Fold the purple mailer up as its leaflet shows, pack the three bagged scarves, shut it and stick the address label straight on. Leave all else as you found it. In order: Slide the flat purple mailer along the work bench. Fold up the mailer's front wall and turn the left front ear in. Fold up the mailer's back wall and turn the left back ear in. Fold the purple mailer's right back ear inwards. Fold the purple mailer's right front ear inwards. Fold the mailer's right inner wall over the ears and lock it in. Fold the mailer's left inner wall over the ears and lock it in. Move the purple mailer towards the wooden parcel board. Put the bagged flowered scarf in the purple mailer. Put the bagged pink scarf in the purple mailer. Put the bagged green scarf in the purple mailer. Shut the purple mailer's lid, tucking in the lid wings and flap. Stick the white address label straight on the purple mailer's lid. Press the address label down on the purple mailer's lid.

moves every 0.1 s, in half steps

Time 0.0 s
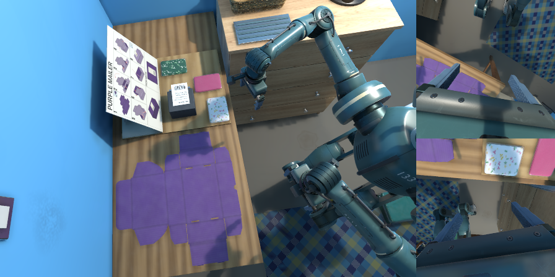C569 R533708375500600499456500590110e590664422 L564700281500600500542500409110e615656226

hold
R500494500 L500494500
R500482500e500482500 L500482500e500482500
R500472500e500470500 L500472500e500470500
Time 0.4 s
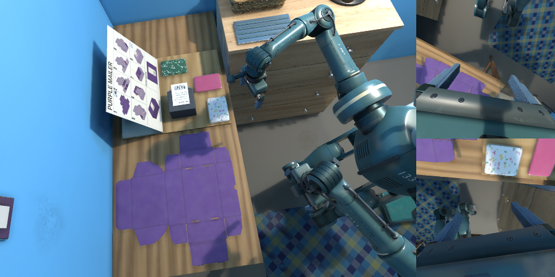C569 R533705375500600499456500590110e590662422 L564697281500600500542500409110e615655227

R500472500e500470502 L500472500e500468498
R500484500e498484500 L500484500
Re500494500
hold
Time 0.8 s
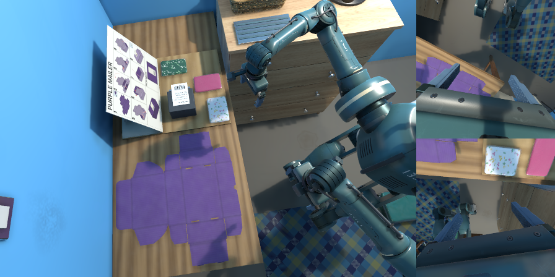C569 R533702375500600499456500590110e590658422 L564694281500600500542500409110e615651226

R500500500
hold
L500500500
B505501494
B517504479
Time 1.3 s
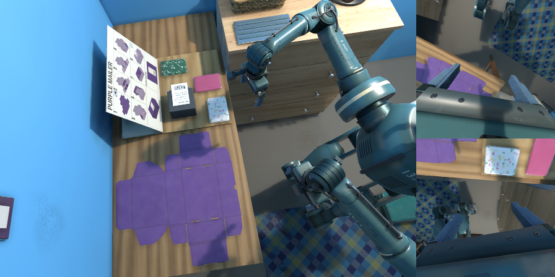C569 R533702376500600499458500591110e590658422 L563694281500600500541500409110e614651226

B532507461
B544509446
B551509438
B552509436
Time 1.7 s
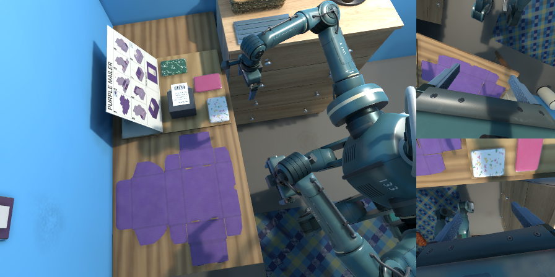C569 R528702385500600500473500596110e593658422 L543694287500600500526500403110e588651224

B547509442
B537508453
B524505470
B509502488
